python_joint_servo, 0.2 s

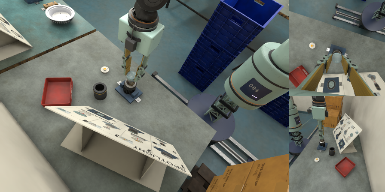R joints 36 44 93 0 43 -46, 705 -498 154, 0 0 -100, -16 99 0, 43. Torso joints 167. Base. Camera 1057 -246 678, -49 -23 -84, -66 73 19
arm.servo_j([0.636, 0.775, 1.622, 0.002, 0.744, -0.799])
arm.gripper.move(0.043)
torso.move(0.167)
base.move(0.000, 0.000, 0.000)

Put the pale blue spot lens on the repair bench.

arm.servo_j([0.636, 0.765, 1.618, 0.002, 0.758, -0.799])
arm.gripper.move(0.034)
